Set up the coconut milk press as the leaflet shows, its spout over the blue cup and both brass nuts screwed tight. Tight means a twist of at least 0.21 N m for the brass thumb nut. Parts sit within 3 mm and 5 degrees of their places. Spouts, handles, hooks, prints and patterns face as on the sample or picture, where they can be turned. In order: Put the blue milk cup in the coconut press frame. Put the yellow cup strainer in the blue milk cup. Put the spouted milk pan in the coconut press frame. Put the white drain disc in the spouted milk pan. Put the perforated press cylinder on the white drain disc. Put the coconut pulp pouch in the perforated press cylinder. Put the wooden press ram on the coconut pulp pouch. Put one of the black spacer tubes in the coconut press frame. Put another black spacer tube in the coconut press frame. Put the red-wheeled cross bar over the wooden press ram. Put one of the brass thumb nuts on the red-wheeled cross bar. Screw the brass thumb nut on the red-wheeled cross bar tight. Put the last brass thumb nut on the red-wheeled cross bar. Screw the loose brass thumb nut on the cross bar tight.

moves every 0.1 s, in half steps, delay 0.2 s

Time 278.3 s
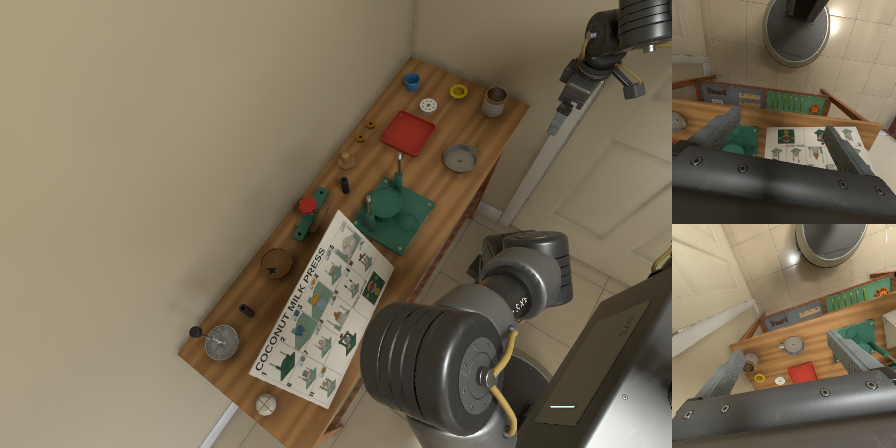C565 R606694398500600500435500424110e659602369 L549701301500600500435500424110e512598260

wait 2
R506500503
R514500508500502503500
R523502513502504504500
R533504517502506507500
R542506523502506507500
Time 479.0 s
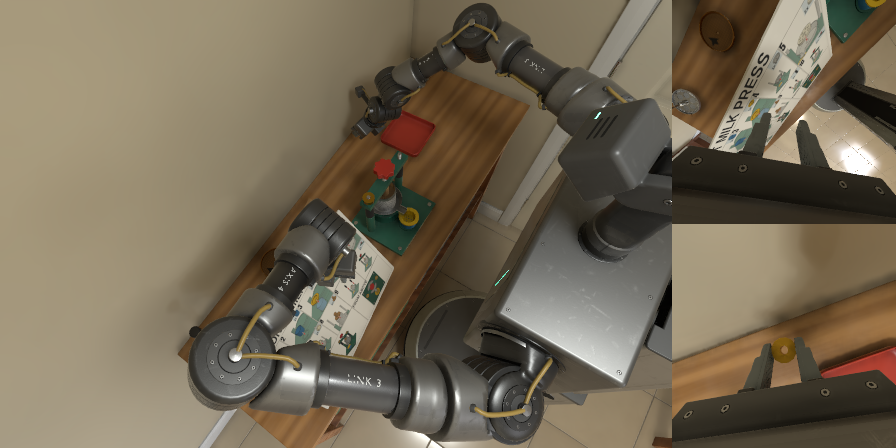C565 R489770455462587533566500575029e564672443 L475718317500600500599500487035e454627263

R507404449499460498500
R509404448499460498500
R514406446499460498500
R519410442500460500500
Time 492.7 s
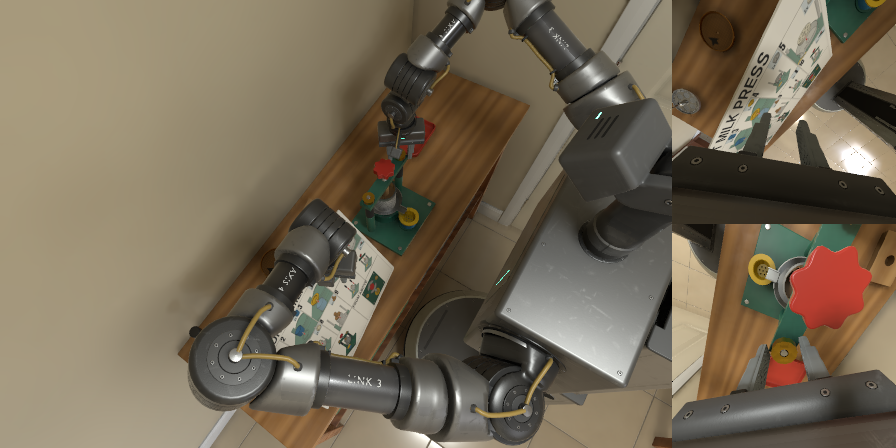C565 R517736405500600500402500481040e561632433 L475718317500600500599500487035e454627263

R500500500500472500500
hold
hold
R500500500500500500493
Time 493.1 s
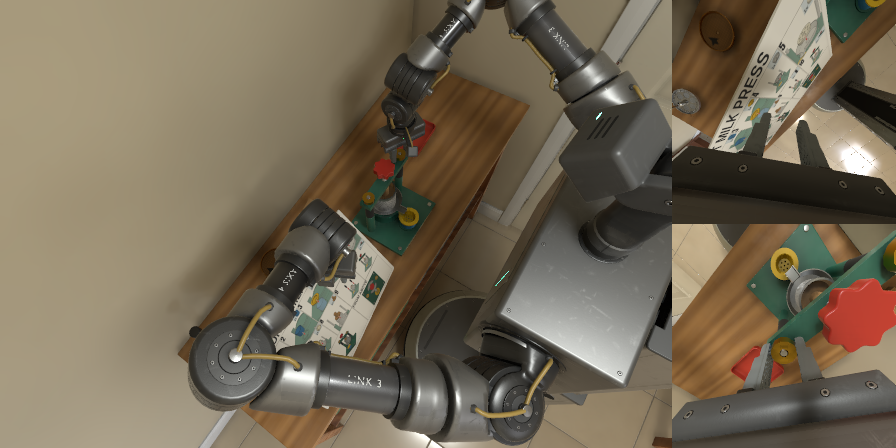C565 R517736405500600500410500456030e561632433 L475718317500600500599500487035e454627263

R500500500500500500504
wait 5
R500500500500532500500
R500500500500566500500e501504502
R500500500500598500500
R500500500500612500500
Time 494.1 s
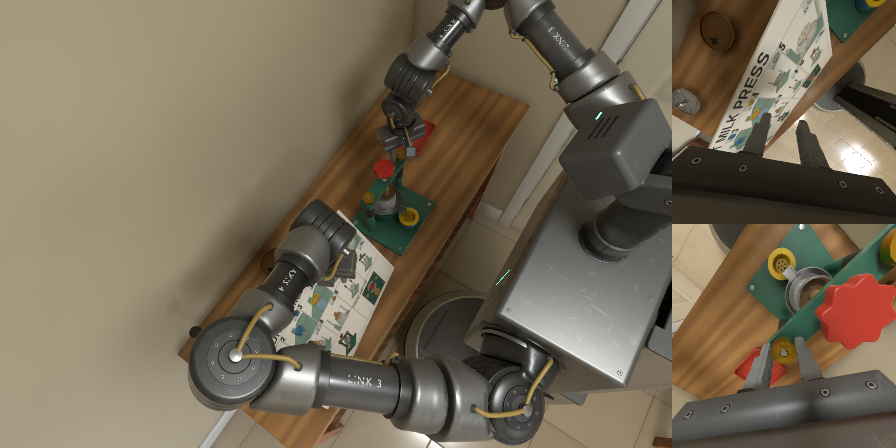C565 R517736405500600500403500474030e561632433 L475718317500600500599500487035e454627263

R500500500500620500500
R500500500500620500500e501512507
R500500500500622500500
R500500500500622500500
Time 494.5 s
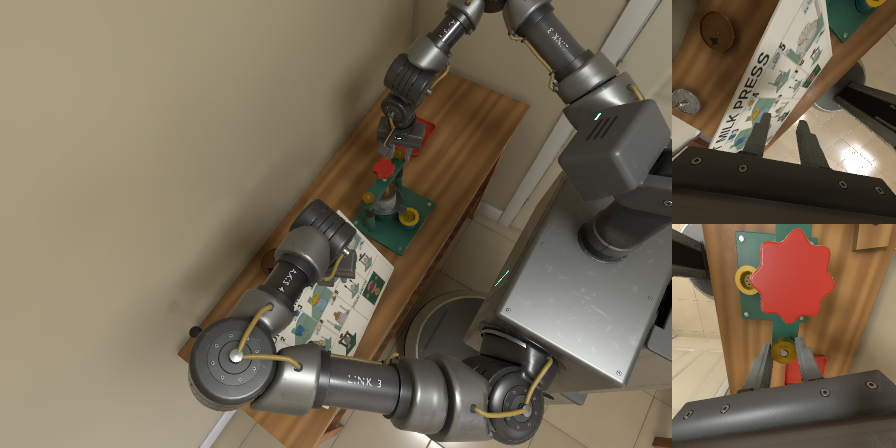C565 R517736405500600500408500540030e561635434 L475718317500600500599500487035e454628263

R500500500500622500500
R500500500500620500500e502512506
R500500500500622500500
R500500500500622500500
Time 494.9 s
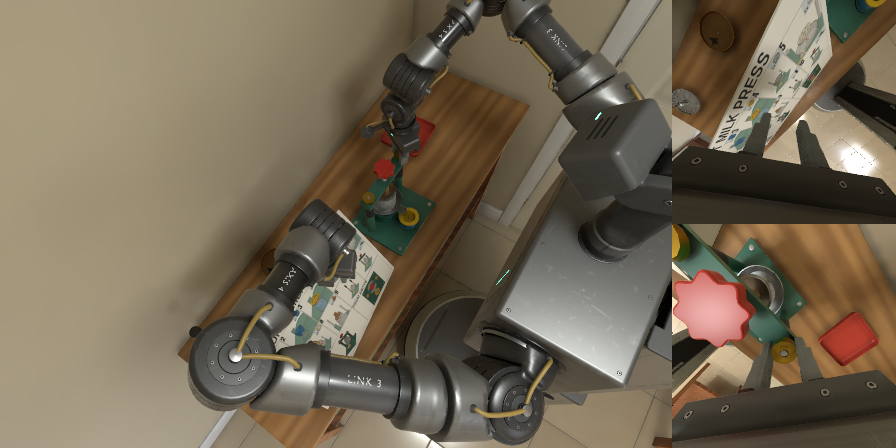C565 R517736405500600500467500594030e561638436 L475718317500600500599500487035e454627263

R500500500500622500500e504512507
R500500500500622500500
R502500499500622500500
R500500500500620500500
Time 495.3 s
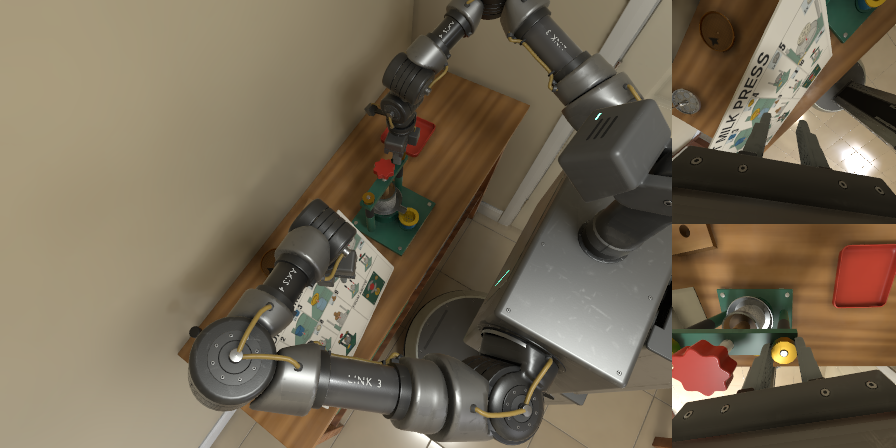C565 R517736405500600500556500583030e562641437 L475718317500600500599500487035e454627263

R500500500500620500500e501510504
R500500500500620500500
R500500500500622500500
R500500500500620500500e502492499
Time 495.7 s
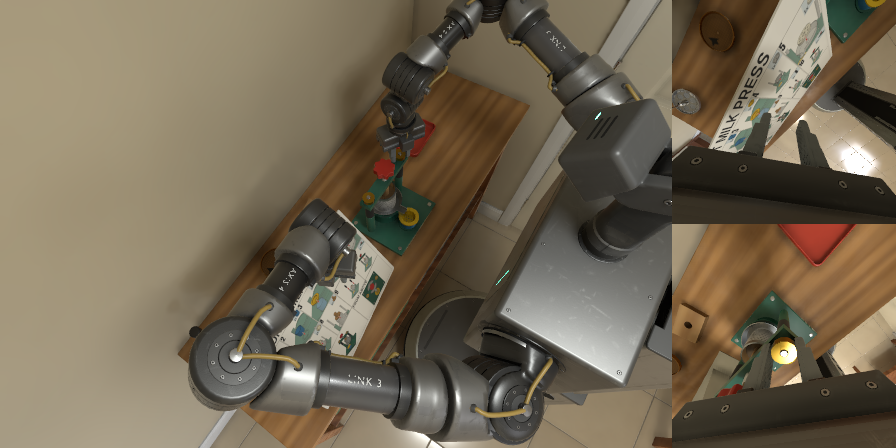C565 R517736405500600500599500516030e562643438 L475718317500600500599500487035e454627263

R500500500500620500500
R500500500500622500500e499492496
R500500500500622500500
R500500500500622500500
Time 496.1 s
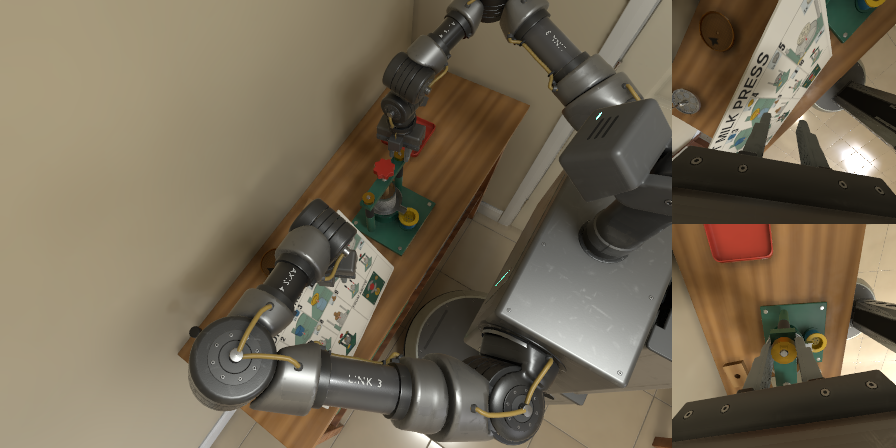C565 R517736405500600500579500439030e563643438 L475718317500600500599500487035e454628263

R500500500500622500500e497494497
R500500500500620500500
R500500500502606499500
R500500500500588500500e500504500
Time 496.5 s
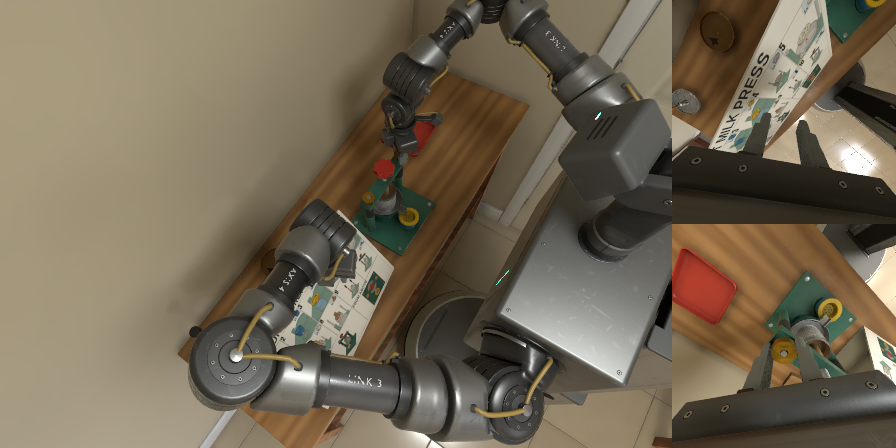C565 R517736405500600500509500400030e562643438 L475718317500600500599500487035e454627263

R500500500500556500500
hold
hold
R500500500500500500500
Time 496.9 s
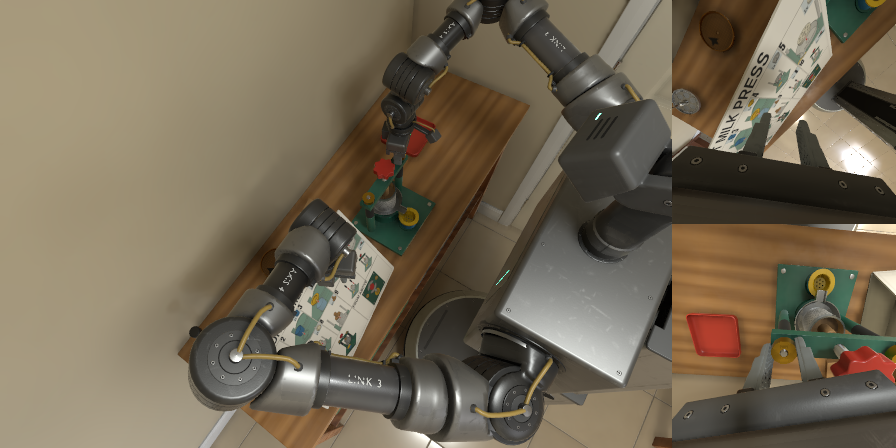C565 R517736405500600500468500405030e562644438 L475718317500600500599500487035e454628263

hold
R500500500500498500510
R500500500500496500500
R500500500500478500500
R500500500500450500500
R500500500500422500500
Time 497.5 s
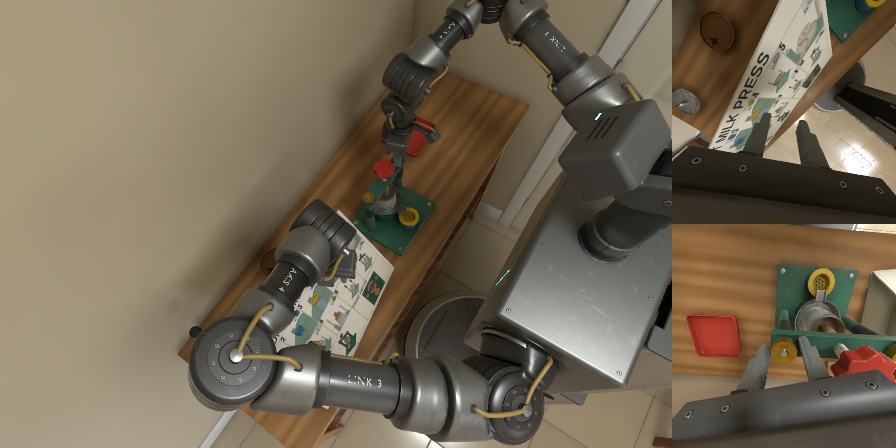C565 R517736405500600500473500404040e562644438 L475718317500600500599500487035e454628263

R502498499500400500500
R502498499500388500500e498484494
R500500500500384500500
R500500500500382500500
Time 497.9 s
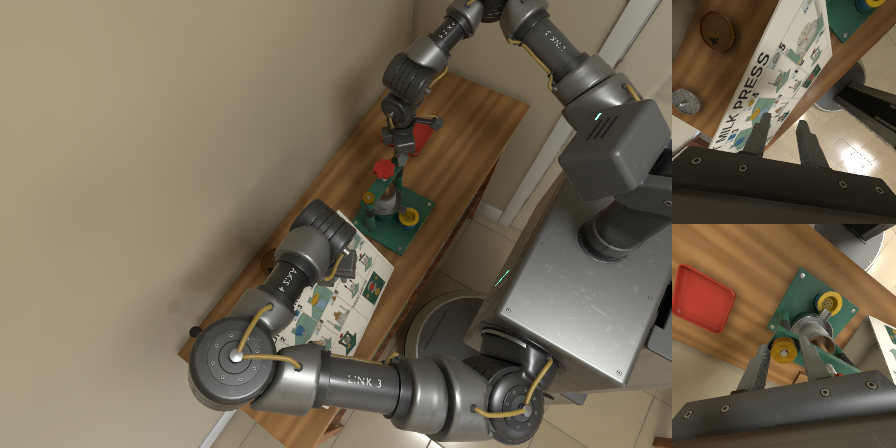C565 R517736405500600500534500406040e562642438 L475718317500600500599500487035e454627263

R500500500500382500500e496488493
R500500500500382500500
R500500500500382500500e498482491
R500500500500382500500
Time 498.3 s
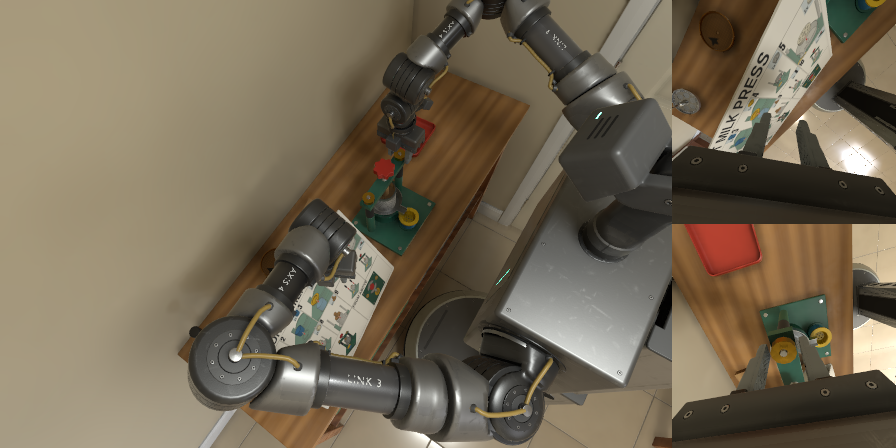C565 R517736405500600500591500459040e562639437 L475718317500600500599500487035e454627263

R500498500500384500500
R500498500500384500500e499482493
R502500499500382500500
R502500499500382500500
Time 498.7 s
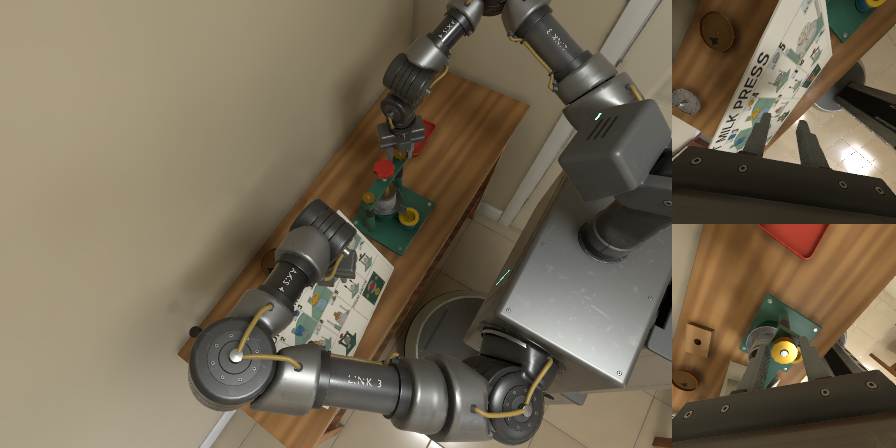C565 R517736405500600500593500536040e561636435 L475718317500600500599500487035e454627263

R500500500500384500500
R500500500498384501500e498484491
R500500500498382501500
R500500500500382500500e500498500
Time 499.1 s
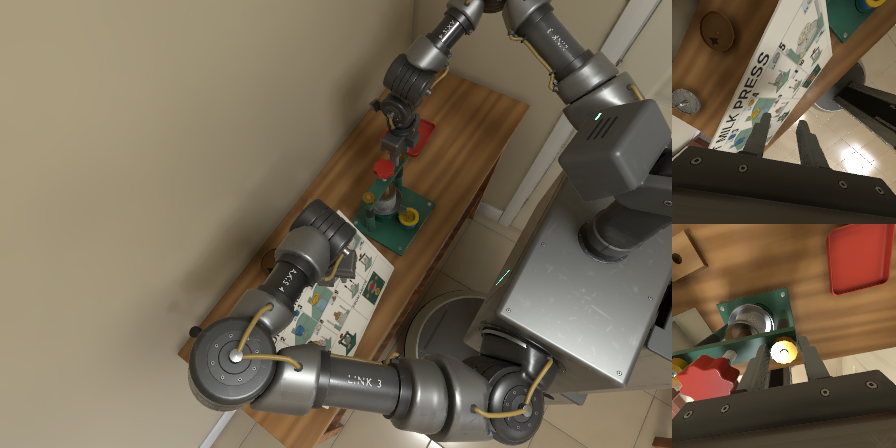C565 R517736405500600500548500588040e561635434 L475718317500600500599500487035e454627263

R500500500500382500500
R500500500500384500500
R500498500500382500500
R500498500500382500500e501504502
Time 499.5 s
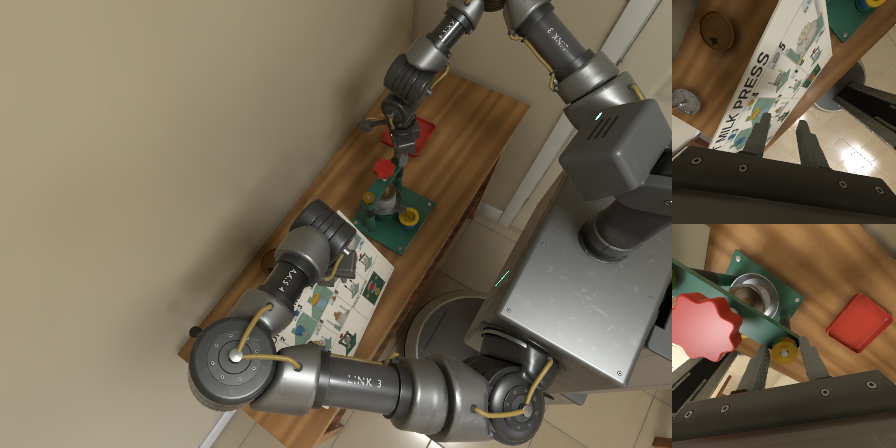C565 R517736405500600500471500596040e561633433 L475718317500600500599500487035e454627263

R500500500500382500500
R501500502500382500500
R500500500500384500500
R500500500500390500500
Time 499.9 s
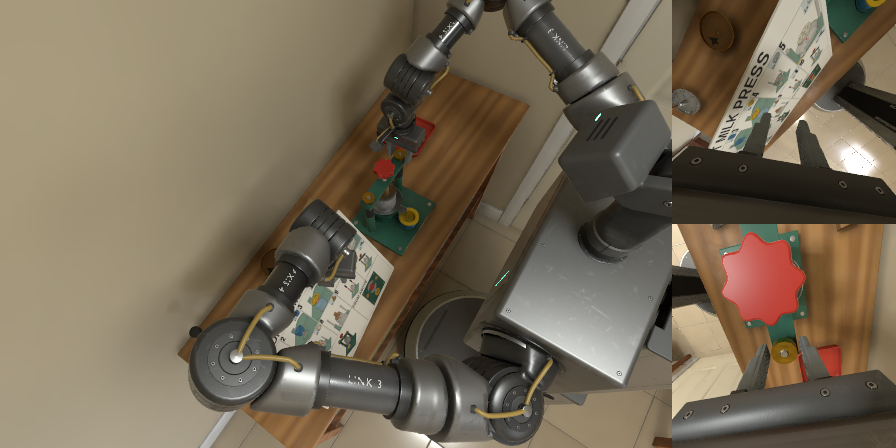C565 R517736405500600500407500537040e561633433 L475718317500600500599500487035e454628263

R502500499500402500500e502508506
R502500499500426500485
R500500500500458500500
R498500501500484500500
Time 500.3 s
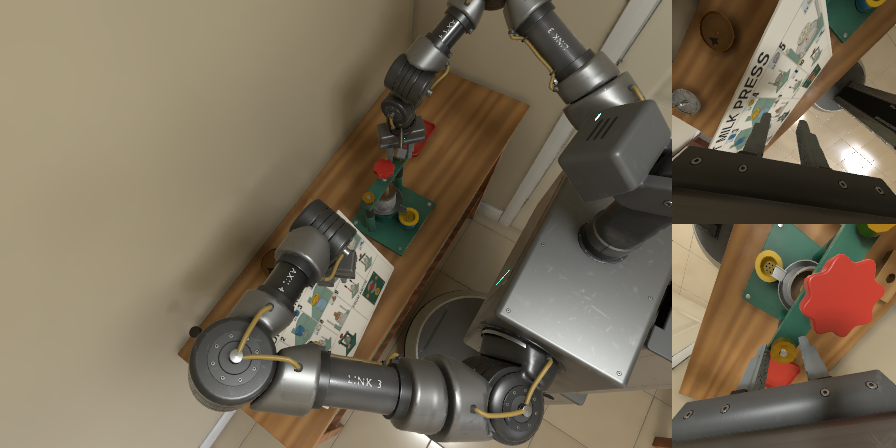C565 R517736405500600500404500472040e561633433 L475718316500600500599500487035e454628263

hold
hold
hold
R500500500500500500492
hold
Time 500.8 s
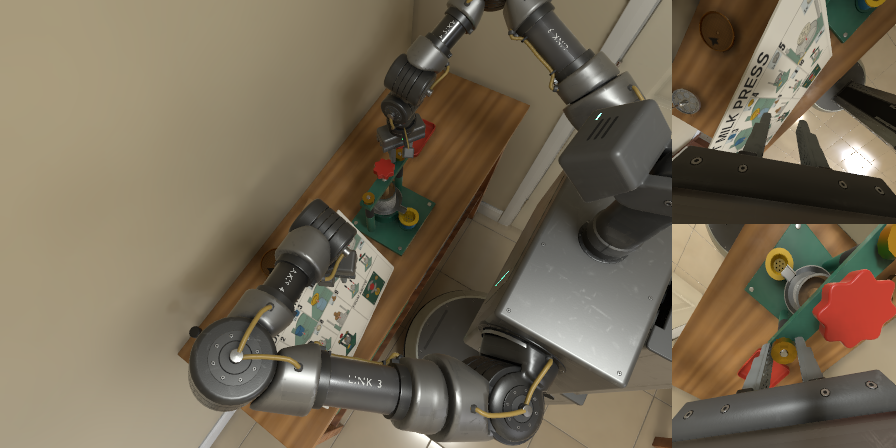C565 R517736405500600500406500465031e561633433 L475718317500600500599500487035e454628263

hold
R500500500500532500500
R500500500500566500500
R500500500500594500500
R500500500500608500500
R500500500500618500500
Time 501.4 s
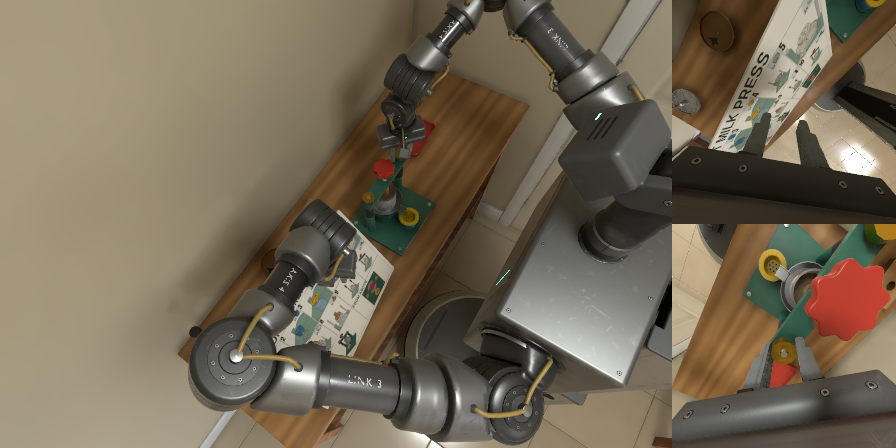C565 R517736405500600500400500492031e561635434 L475718317500600500599500487035e454628263

R500500500500620500500
R500500500500618500500e504510507
R500500500500618500500
R500500500500618500500
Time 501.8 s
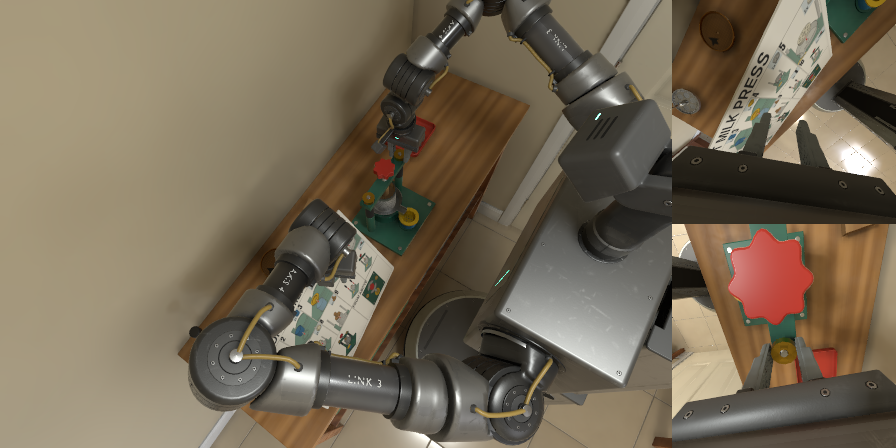C565 R517736405500600500424500565031e561638436 L475718317500600500599500487035e454627263

R500500500500618500500
R502500499500618500500e502512506
R502500499500618500500
R502500499500620500500
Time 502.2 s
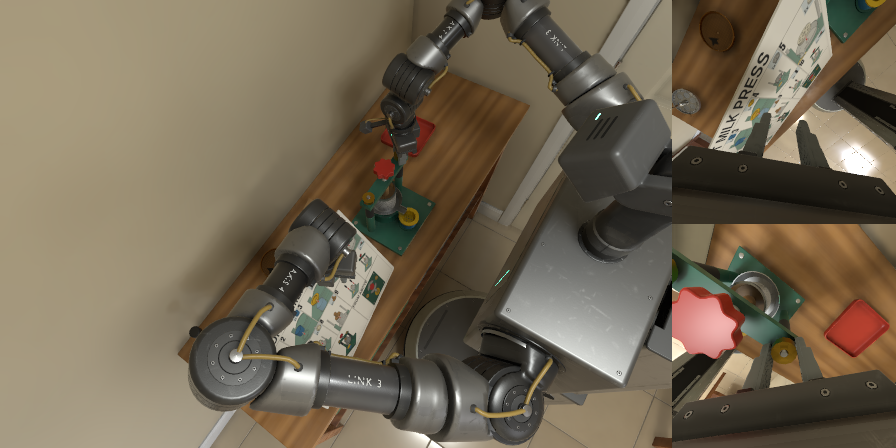C565 R517736405500600500494500600031e562641437 L475718317500600500599500487035e454628263

R502500499500620500500
R502500499500618500500e501510504
R502500499500618500500
R502500499500618500500e497498497
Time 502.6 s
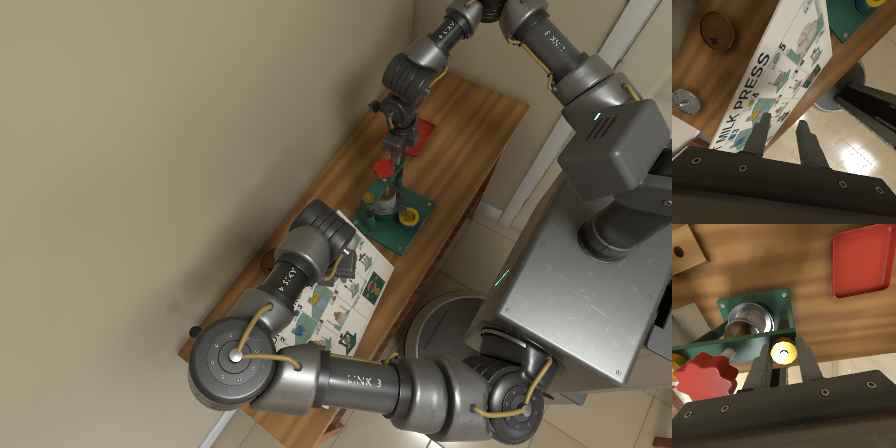C565 R517736405500600500568500573031e562644438 L475718317500600500599500487035e454627263

R502500499500618500500e499490496
R502500499500618500500
R502500499500618500500
R502500499500618500500e500510503
